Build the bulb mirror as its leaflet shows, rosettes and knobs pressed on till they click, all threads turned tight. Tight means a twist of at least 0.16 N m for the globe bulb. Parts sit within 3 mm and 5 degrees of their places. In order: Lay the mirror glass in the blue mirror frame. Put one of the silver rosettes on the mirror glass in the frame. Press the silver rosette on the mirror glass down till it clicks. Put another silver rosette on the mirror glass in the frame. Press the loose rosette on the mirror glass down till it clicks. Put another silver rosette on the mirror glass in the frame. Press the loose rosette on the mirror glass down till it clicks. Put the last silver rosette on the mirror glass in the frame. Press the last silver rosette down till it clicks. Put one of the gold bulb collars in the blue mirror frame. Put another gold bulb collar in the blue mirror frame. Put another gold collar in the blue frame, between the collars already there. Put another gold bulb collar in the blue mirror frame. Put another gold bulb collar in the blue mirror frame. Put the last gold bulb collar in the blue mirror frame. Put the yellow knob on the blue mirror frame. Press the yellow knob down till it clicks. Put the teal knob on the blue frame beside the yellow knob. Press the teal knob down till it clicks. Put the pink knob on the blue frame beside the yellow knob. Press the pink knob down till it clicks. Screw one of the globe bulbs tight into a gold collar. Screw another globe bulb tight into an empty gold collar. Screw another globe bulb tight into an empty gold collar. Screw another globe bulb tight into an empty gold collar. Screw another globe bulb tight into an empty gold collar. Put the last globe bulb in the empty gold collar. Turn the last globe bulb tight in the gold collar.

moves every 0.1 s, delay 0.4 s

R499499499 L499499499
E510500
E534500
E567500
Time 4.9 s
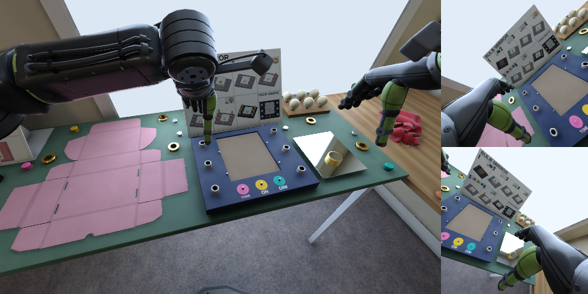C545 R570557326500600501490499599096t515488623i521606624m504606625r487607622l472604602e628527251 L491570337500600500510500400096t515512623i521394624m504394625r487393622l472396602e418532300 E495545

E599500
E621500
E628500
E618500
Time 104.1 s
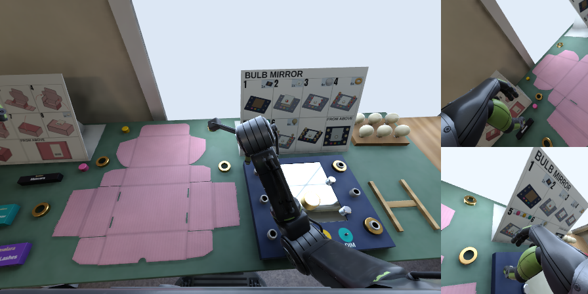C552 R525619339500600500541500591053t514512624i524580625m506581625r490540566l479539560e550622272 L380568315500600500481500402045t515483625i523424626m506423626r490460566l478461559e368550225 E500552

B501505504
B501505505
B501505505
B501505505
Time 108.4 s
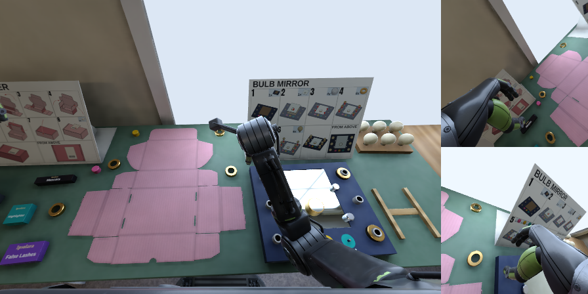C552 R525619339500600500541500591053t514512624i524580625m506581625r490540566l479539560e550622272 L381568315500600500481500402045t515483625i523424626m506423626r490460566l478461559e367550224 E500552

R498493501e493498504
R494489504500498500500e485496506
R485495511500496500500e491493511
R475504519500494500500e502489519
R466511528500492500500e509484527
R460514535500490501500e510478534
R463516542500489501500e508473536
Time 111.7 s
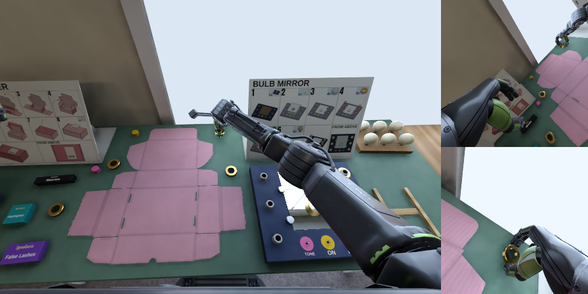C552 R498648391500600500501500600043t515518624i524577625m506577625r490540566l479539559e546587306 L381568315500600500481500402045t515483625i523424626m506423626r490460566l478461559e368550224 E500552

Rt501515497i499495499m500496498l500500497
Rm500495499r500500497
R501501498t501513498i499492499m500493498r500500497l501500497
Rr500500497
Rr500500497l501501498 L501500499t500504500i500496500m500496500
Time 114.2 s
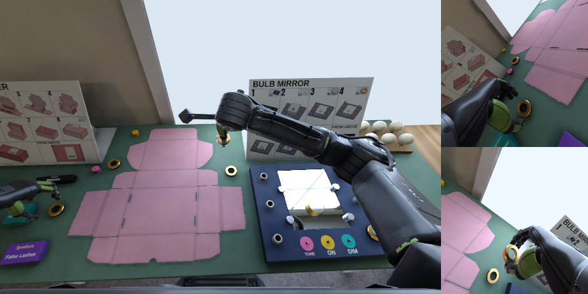C552 R502609345500600501496499600037t515521624i524573625m506573625r490543556l478542551e576584306 L368640301500600500462500408053t515487625i524420626m506419626r490460566l478461559e369554216 E500552

R551474477498498500500e555454478
R555475486499498500500e559470463
R556475494499497500500
R557476499t501511498i499494499m500495499
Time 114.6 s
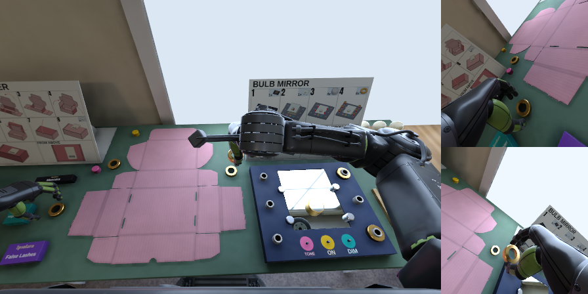C552 R512601323500600501494499600037t515521624i524573625m506573625r490543556l478542551e588574305 L368641301500600500462500408053t515487625i524420626m506419626r490460566l478461559e369555217 E500552

R558476499499498500500t501509498i500496499m500496499
R558477497500498500500t501510498i500495499m500495499
R558477498500498500500t501512498i499494499
R558477499500498500500t501514497i499493499m500494498
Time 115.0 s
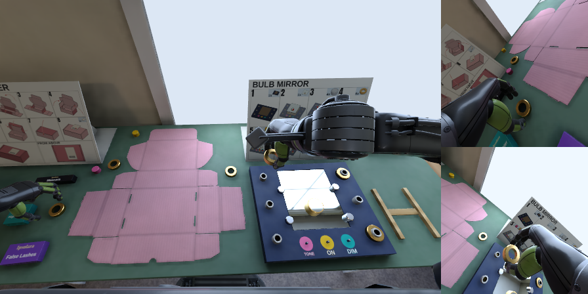C552 R535590317500600500490500600037t515521624i524573625m506573625r490543556l478542551e613559291 L368641301500600500462500408053t515487625i524420626m506419626r490460566l478461559e369555217 E500552

R558477499500498500500
R557477499500498500500i499492499m500493498
R557477500500498500500
R558478500500498500500
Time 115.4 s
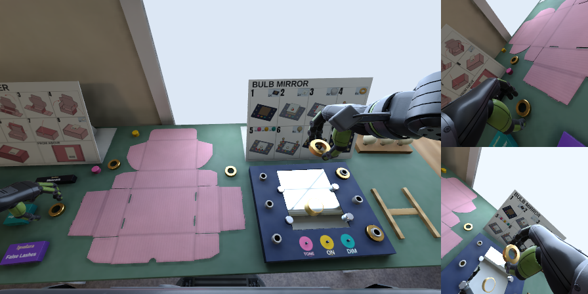C552 R560580317500600500487500599037t515521624i524573625m506573625r490543556l478542551e631553262 L368641301500600500462500408053t515487625i524420626m506419626r490460566l478461559e368555217 E500552

R558478500500498500500
R557478500500498499500
R554481500500498499500e500503492
R549488499500498500500e499502495
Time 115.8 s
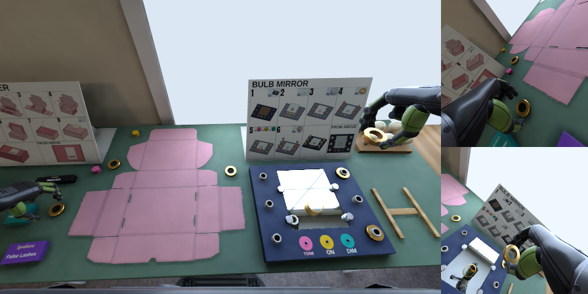C552 R584570317500600500484500599037t515521624i523573625m506573625r490543556l478542551e635548238 L368641301500600501462500408053t515487625i524420626m506419626r490460566l478461559e368555217 E500552

R536507500500498500500
R523526500
R511535500
R504534500
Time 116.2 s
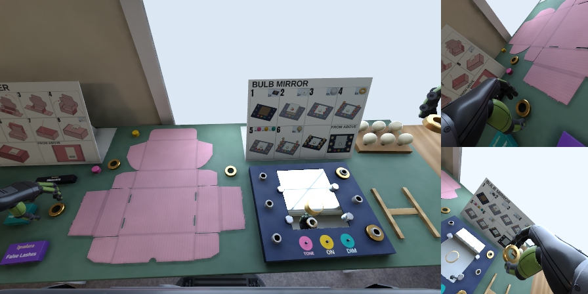C552 R609561317500600500481500598037t515521624i523573625m506573625r490543556l478542551e634547229 L368641301500600501462500408053t515487625i524420626m506419626r490460566l478461559e368555217 E500552

R500523500t500509499i500494499m500495499
R499512500
hold
Rt501511498i499495499
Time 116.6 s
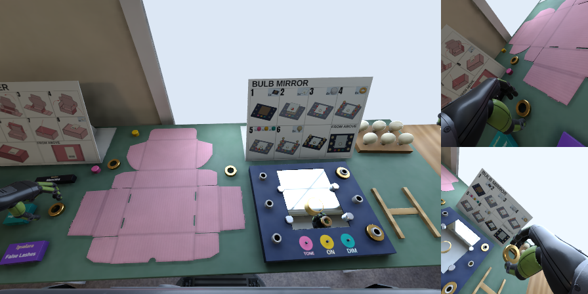C552 R620569316499600500479500598037t515521624i523573625m506573625r490544556l478542551e633546223 L368641301500600501462500408053t515487625i524420626m506419626r490460566l478461559e368555217 E500552

hold
hold
hold
R500500501
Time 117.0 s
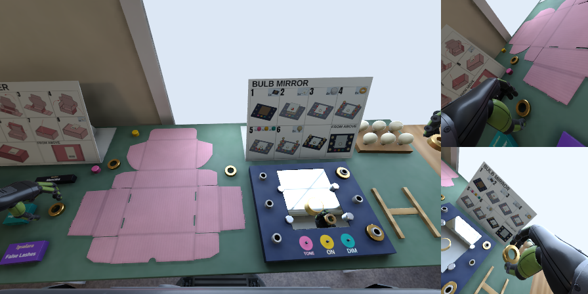C552 R620576316500600500480500598037t515520624i524573625m506572625r490544556l478542551e633545221 L368641301500600500462500408053t515487625i524420626m506419626r490460566l478461559e368555217 E500552

R500500502 L500500501
hold
hold
hold
L501505502
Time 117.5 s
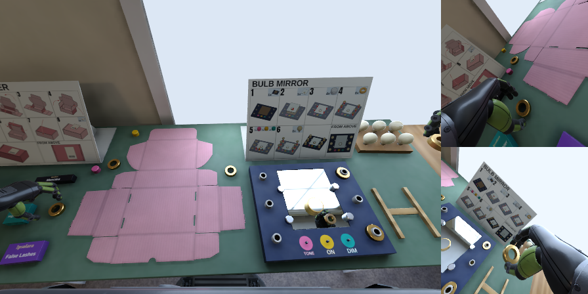C552 R620576316500600500480500598037t515520624i523573625m506573625r490544556l478542551e633545221 L368641301500600501462500408053t515487625i524420626m506419626r490460566l478461559e368555217 E500552

L502511504
L501516504
L500519503t500494500i500505500m500506500
L500515501m500511500
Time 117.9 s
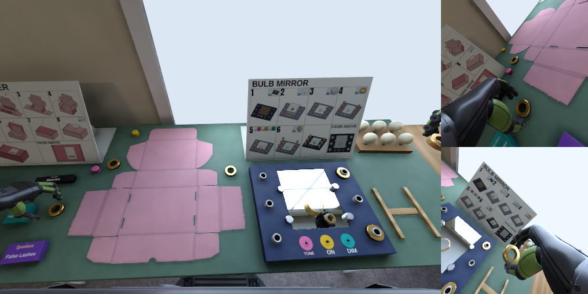C552 R620576317500600500480500598037t515520624i523573625m506573625r490544556l478542551e633545221 L368641301500600500462500408053t515487625i524420626m506419626r490460566l478461559e368555217 E500552

L500508500t500494500i500505500m500505500
Lt500495500i500506500m500505500
Li500505500
L500503500500501500500t500495500
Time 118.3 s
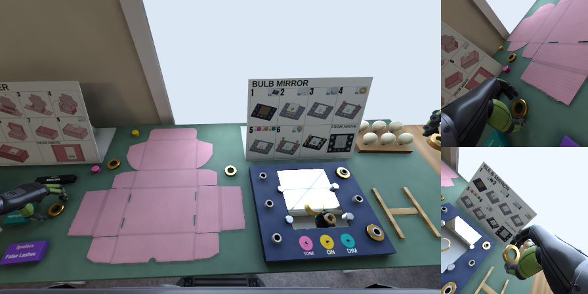C552 R620576317500600500480500598037t515520624i523573625m506573625r490544556l478542551e633545221 L368648302500600500462500408051t515486625i524421626m506420626r490460566l478461559e367556222 E500552

Lt500497499
Lt500491498i500504499m500503499r500499499
Lt500486497i500506498m500506498r500500497l501500497
Lt501484497i499508498m500507497
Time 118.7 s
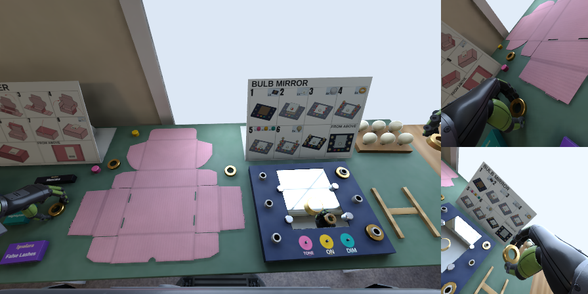C552 R620576317500600500480500598037t515520624i523573625m506573625r490544556l478542551e632545221 L368649303500600500462500408041t515483625i524427626m506428626r490460566l478461559e367556224 E500552

Lr500500497
Lr500500497l501499498
Lr500500497l501499498
L500501499
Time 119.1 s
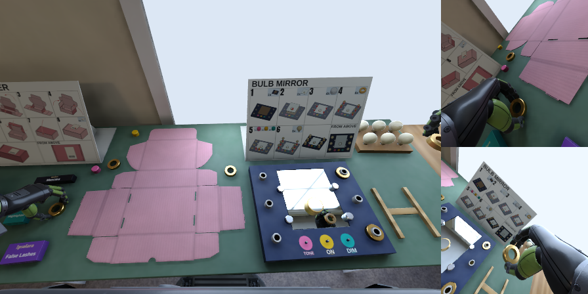C552 R620576317500600500480500598037t515520624i523573625m506573625r490544556l478542551e632545221 L368649303500600501461500408038t515482624i524428625m506429625r490460565l478461559e367556224 E500552

L501494499r500500497l500500498
L504485499500501499500
L517477498500505500500r500499497l500500498
L531474495500510500500
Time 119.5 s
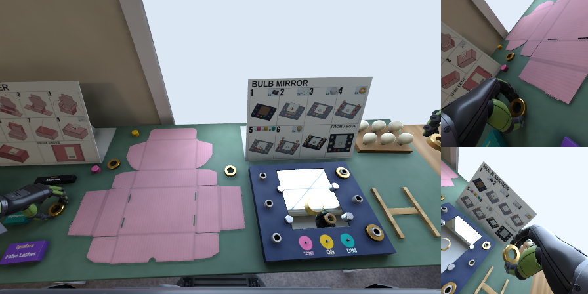C552 R620576317500600500480500598037t515520624i523573625m506573625r490544556l478542551e632545221 L368649303500600500461500408037t515481624i524429625m506430625r490460561l479460555e367556224 E500552

L545481494500515500500
L555490493499519500500r499499499l500499499
L560495493499521500500
L561496493500521500500
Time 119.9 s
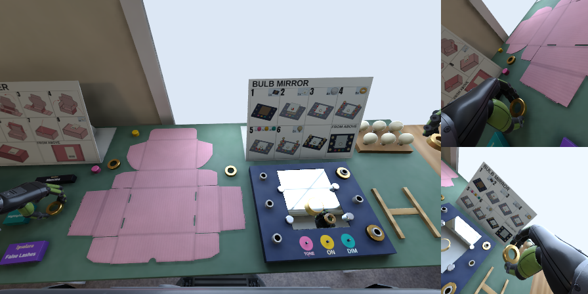C552 R620576317500600500480500598037t515520624i523573625m506573625r490544556l478542551e633545221 L372644302500600500458500409037t515481624i524429625m506430625r491460559l479460553e368555220 E500552

L562496493500521499500r500499499l500499499
L563495493499522499500
L562495493499521500500
L562496492500521500500
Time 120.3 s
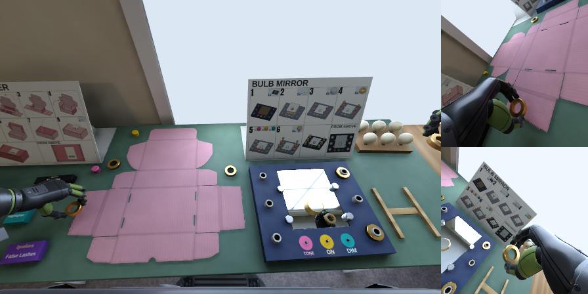C552 R620576317500600500480500598037t515520624i523573625m506573625r490544556l478542551e633545221 L394638299499600500435500424037t515481624i524429625m506430625r490459557l479459552e368552219 E500552

L563495492500521499500
L563495492500521499500
L563495493500521500500e508507561
L563495493500521500500e516506569
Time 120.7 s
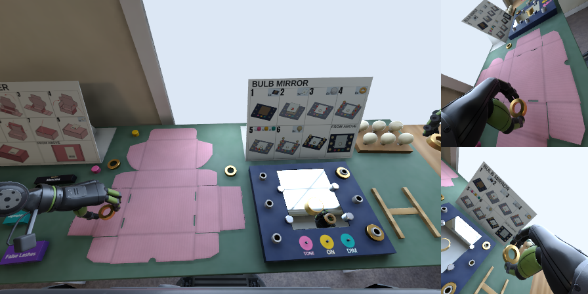C552 R620576317500600500480500598037t515520624i523573625m506573625r490544556l478542551e633545221 L424635295499600500413499451037t515481624i524429625m506430625r490458556l478458551e366553233 E500552

L563495493500521500500
L563495491500521499500
L563494491500522499500
L563494491500521499500e553507567
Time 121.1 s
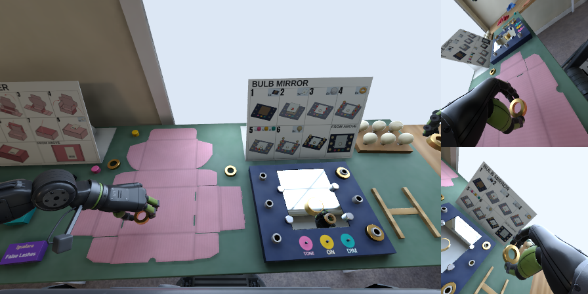C552 R620576317500600500480500598037t515520624i523573625m506573625r490544556l478542551e633545221 L448634292500600500403500478037t515481624i524429625m506430625r490458556l478458551e367556251 E500552

L563494491500521499500
L563493490500521499500
L563493489500521500500
L563494489500521500500
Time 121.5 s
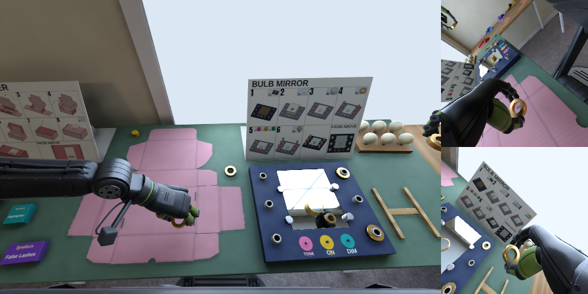C552 R620576317500600500480500598037t515520624i523573625m506573625r490544556l478542551e632545220 L475632288500600500401499510037t515481624i524429625m506430625r490458556l478458551e381559282 E500552

L562493489500522499500e574504525
L561493489500521499500e573505516
L557494490500520499500e568506508
L551497491500518499500e562512500
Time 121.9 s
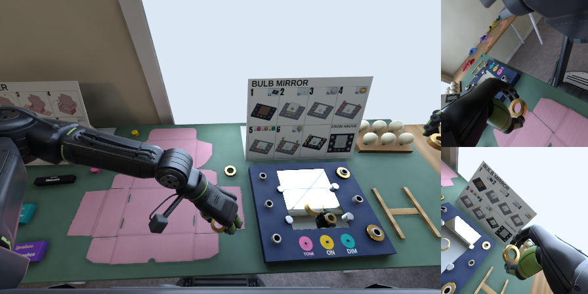C552 R620576317500600500480500598037t515520624i523573625m506573625r490544556l478542551e632545220 L502629285499600500409499541037t515481624i524429625m506430625r490458556l478458551e409561305 E500552

L538506493500513499500e545523494
L523515495500508499500e528532490
L510515497500504499500e513528491
L502509499e505517494
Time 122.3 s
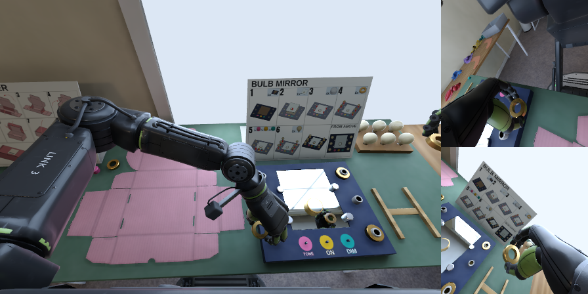C552 R620576317500600500480500598037t515520624i523573625m506573625r490544556l478542551e632545220 L528628281499600500426499568037t515481624i524429625m506430625r490458556l478458551e440564313 E500552

L499504499
hold
hold
hold
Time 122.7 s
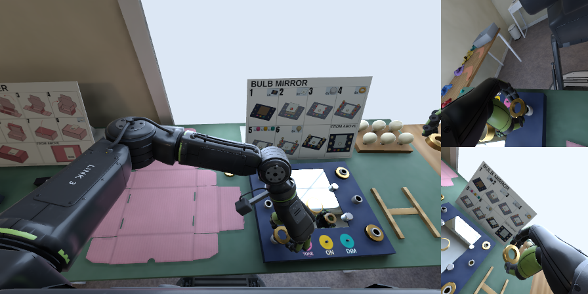C552 R619576317500600500480500598037t515520624i523573625m506573625r490544556l478542551e631545220 L540632279500600500437500577037t515481624i524429625m506430625r490458556l478458551e454575310 E500552

hold
hold
hold
hold
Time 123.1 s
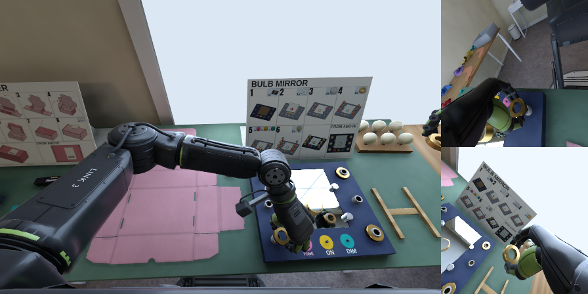C552 R619576317500600500480500598037t515520624i523573625m506573625r490544556l478542551e632545220 L540634279500600500437500577037t515481624i524429625m506430625r490458556l478458551e454577310 E500552

L498498499
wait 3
L495502498
L491505497e495510497
L492508498e495515495
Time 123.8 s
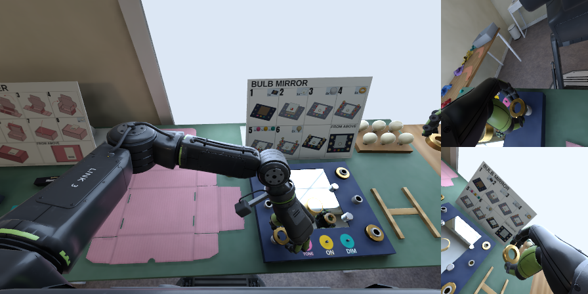C552 R619576317500600500480500598037t515520624i523573625m506573625r490544556l478542551e632545220 L540634279500600500437500577037t515481624i524429625m506430625r490458556l478458551e453577310 E500552

L494509498e498514495
L497509499e500510496
L499509499
L499509499
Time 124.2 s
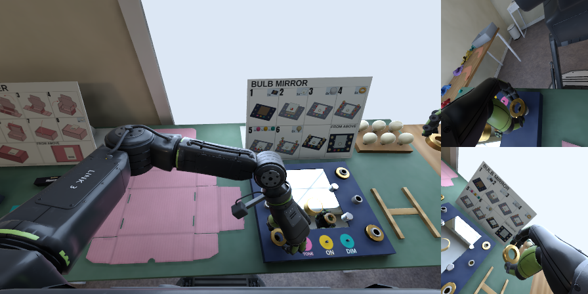C552 R619576317500600500480500598037t515520624i523573625m506573625r490544556l478542551e632545220 L538635279500600500437500577037t515481624i524429625m506430625r490458556l478458551e452578309 E500552

L498506499
hold
hold
hold
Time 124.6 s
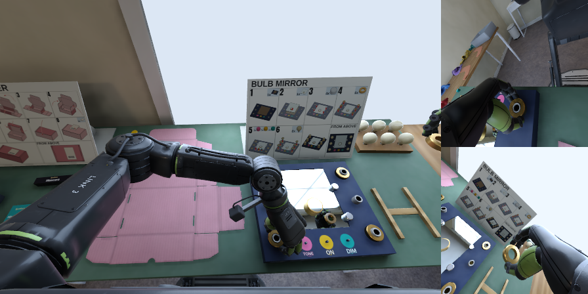C552 R619576317500600500480500598037t515520624i523573625m506573625r490544556l478542551e632545220 L537639279500600500437500577037t514481624i524429625m506430625r490458556l478458551e450583308 E500552

R497505498 L499500499t501492499i500504499m500503499
R495514497 Lt501500500i500500501m500501500
R492527495 L498500499t500502500i500498500m500498500
R489539493e497499490 Lt500504500i500496500m500496500
R487547492e498501491 L499497499t501507500i500491500m500491500r500501502l500501501
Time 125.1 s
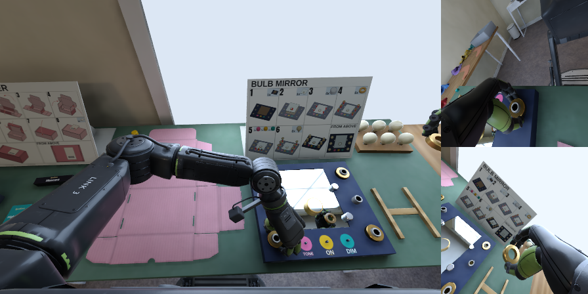C552 R619576317500600500480500598037t515520624i523573625m506573625r490544556l478542551e632545220 L537640279500600500437500577037t514481624i524429625m506429625r490458556l478458551e450584307 E500552

R486551492500501500500 L499493499t501507500i500489500m500491500r500503503l501503503
R486552493 L499487500500500500500t501503500i500492500m500494500r500501506l500501504
R486554492t501513498i499494499m500494499 L496481501500499500500t501497500i500501500m500500501r500500508l501501508
R487551492t501514497i499493499m500493498 L485471503500494500500t501491500i500506500m500504500l500500505
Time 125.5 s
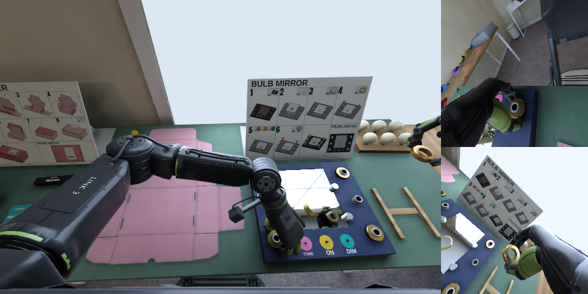C552 R617588315500600500479500598037t515520624i523573625m506573625r490544556l478542551e631544217 L537640279500600500437500577041t513483624i524428625m506427625r490458556l478458551e450584307 E500552

R488549493t501515497 L471466506500488500500t500495500i500504500m500504500r500500504l501501504
R491540495 L456470510500482500500t500495500r500500501
R495529497500501499500 L446476513500479500500t500491499i500504500m500504499r500500498l500500499
R497517499t500512498m500494499 L441479513500477500500t500501500i500501500m500501500r500500501l500500501
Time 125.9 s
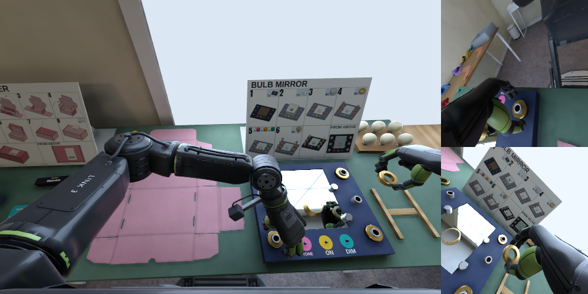C552 R611612312499600499480500598037t515521624i523573625m506573625r490544556l478542551e631544217 L537636279500600500436500577055t515488624i524418625m506419625r490460562l478460556e450582308 E500552

R499508499t500510498i500495499m500495499 L440480513500476500500r500500501l500500501e430481481
L441480513500476500500l500500501
L440479513499476501500m500499500
R500498499 L440479513499476501500
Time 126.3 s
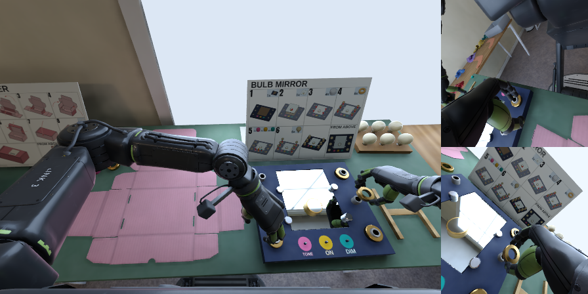C552 R608631310500600499481500598037t515521624i523573626m506573625r490544556l478542551e632546223 L519624283500600500419500559042t515480624i524423625m506423625r490460565l479461559e427575309 E500552

L439480513500476500500
L439479514500476500500
L439479514500476501500
L439479513500476501500
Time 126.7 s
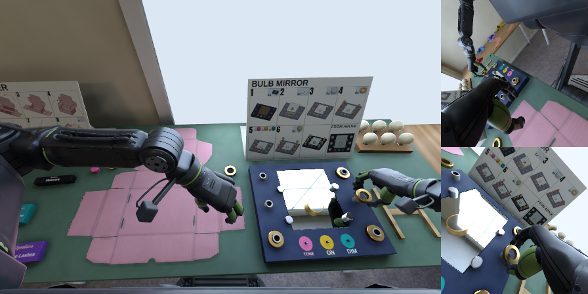C552 R608632310500600500481500598037t515521624i524573625m506573626r490544556l478542551e633546224 L494614288500600500403500526045t515483624i524423625m506424625r490460566l478461560e396566296 E500552

L439480513500476500500
L440480513500476500500
L440479513499476500500
L439479513499476500500
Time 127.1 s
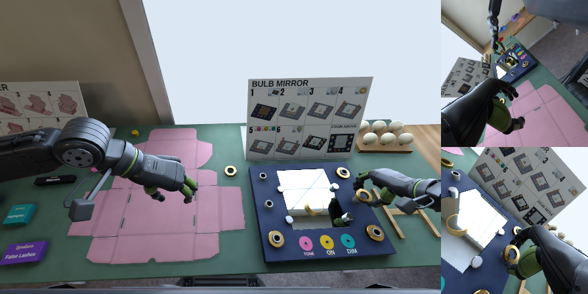C552 R608632310500600500481500598037t515521624i524573625m506573626r490544556l478542551e633546224 L469605294500600500401500489045t515483624i524423625m506423625r490460566l478461560e374558269 E500552

L440479514500476500500
L441480513500476501500e501498464
L441480513500476501500
L441479514500476500500
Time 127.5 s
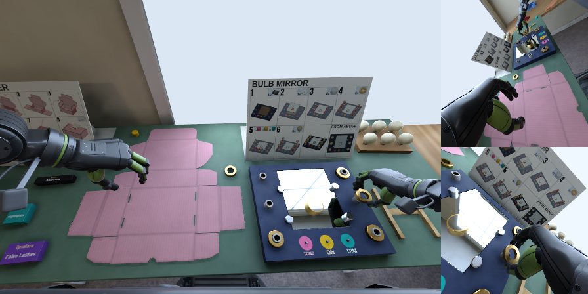C552 R608632310500600500481500598037t515521624i524573625m506573626r490544556l478542551e633546224 L443597300501600500411501454045t515483624i524423625m506423625r490460566l478461560e366551240 E500552

L441479513499476500500
L441480513500476500500
L443481513500477501500
L451483511500480501500
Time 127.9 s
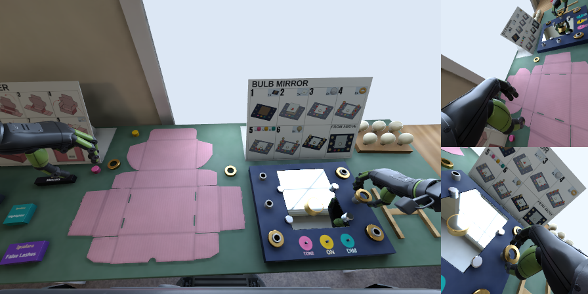C552 R608632310500600500481500598037t515521624i524573625m506573626r490544556l478542551e633546224 L417588306500600500433501425045t515483624i524423625m506423625r490460566l478461560e367549223 E500552

Rt502510498 L463487509500484500500
L477492507500490500500
L489496504500495501500
L496498502
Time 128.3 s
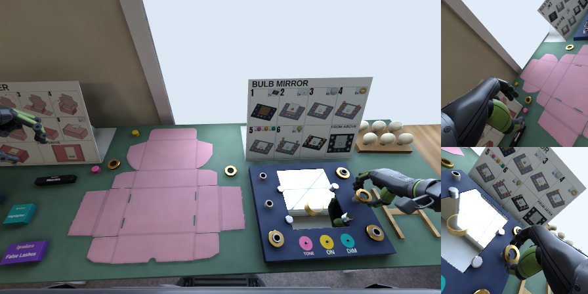C552 R608632310500600500481500598037t515521624i524573625m506573626r490544556l478542551e633546224 L392580312500600500464500407045t515483624i524423625m506423625r490460566l478461560e368548218 E500552

hold
hold
hold
hold
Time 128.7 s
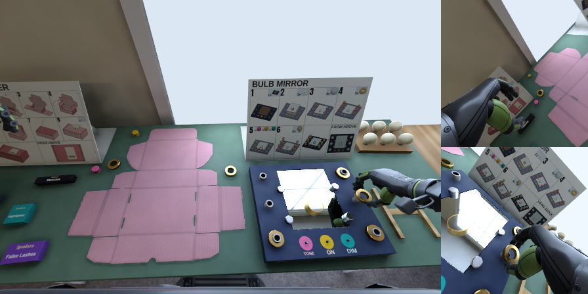C552 R608632310500600500481500598037t516521624i524573625m506573626r490544556l478542551e633546224 L380576314500600500481500402045t515483624i524423625m506423625r490460566l478461560e368548219 E500552

hold
L502500501
Rt500510498m500495498
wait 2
R499503500501500500500
R499507500
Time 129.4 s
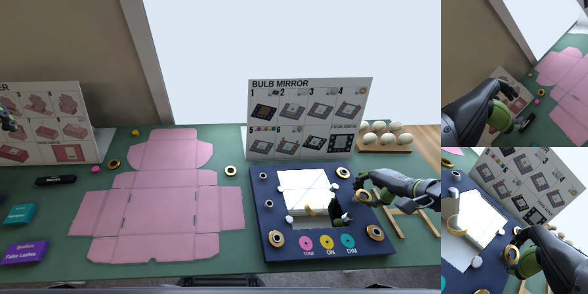C552 R608632310500600500481500598037t516521624i524573625m506573626r490544556l478542551e633546224 L380576315500600500481500402045t515483624i524423625m506423625r490460566l478461560e368548220 E500552

R499510500
R500511500
R500511501
R500510500
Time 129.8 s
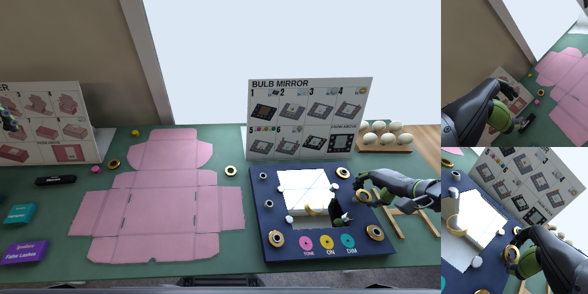C552 R608633310500600500481500598037t516520624i524573625m506572625r490544556l478542551e633546224 L380576315500600500481500402045t515483624i524423625m506423625r490460566l478461560e368548220 E500552

R500507500
R500505500
hold
hold
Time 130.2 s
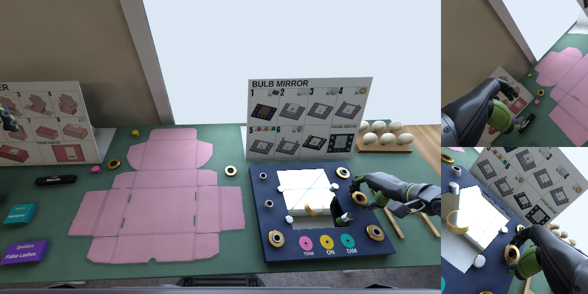C552 R608637310500600500481500598037t516520624i524573625m506572625r490544556l478542551e634548227 L380576315500600500481500402045t515483624i524423625m506423625r490460566l478461560e368548220 E500552

hold
R500500500t500505499i500497499m500497499 L502506504500502500500t500504500i500496500m500496500
R500501500t499500500i500499500m500499500 L504514508500505500500
Rt500498500i500502500m500502500 L508527515500511500500
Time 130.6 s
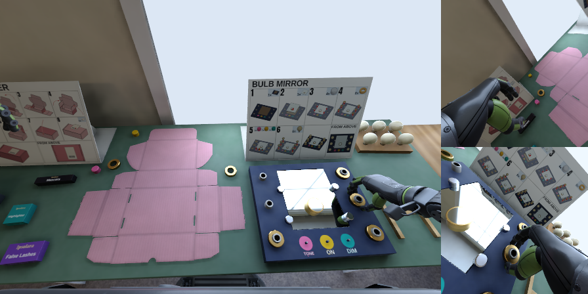C552 R608640310500600501481500598037t516520624i524573625m506572625r490544556l478542551e634548228 L380576315500600500481500402045t515483624i524423625m506423625r490460566l478461560e368548220 E500552

R500499501t500496500i500505500m500505500 L511539522500515500500
R500497501t500493500i500509500m500509500r500499502l500499501 L513546526500518500500
R500494501t500494500m500507500r500498506l501498505 L514549527500519501500
R500488500t500497500i500504500r500499504l500499503 L515550527500519501500
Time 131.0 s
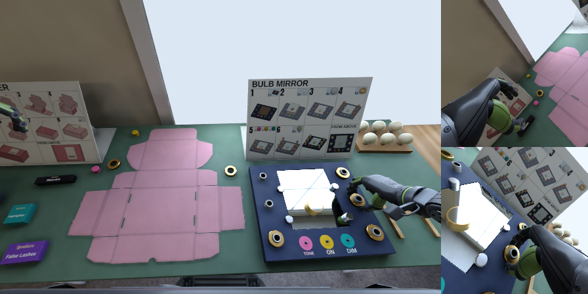C552 R608640310500600501481499598039t515519624i524573625m506573625r490544556l478542551e634548228 L381580317500600500475500403052t515486624i524420625m506420625r490460566l478461560e367548221 E500552

R501481500t500502500i499500500m500499500r500498508l501498507 L515550527500520500500
R505467502t500508500i499497500m500497500 L515550527501520500500
R507453504t500504500i500495500m500496500e496491480 L515550526501519501500
R509445505500499500500t500505500i500497500m500498500r500500501e495494480 L514550525501519501500e511516544
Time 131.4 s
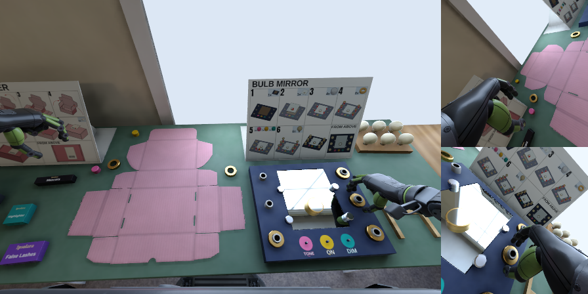C552 R608638310500600500481500598054t515513624i524581625m506581625r490542559l478540554e634548228 L387601328500600500450500414053t515487624i524420625m506419625r490460566l478461560e366549232 E500552

R512441506t500499500i500498500m500498500e496497483 L513548523501518500500
R513440506i500499500m500499500 L509540517501512500500
R512441507 L505532508501506501500
R512442506499499501500 L501520502501502501500
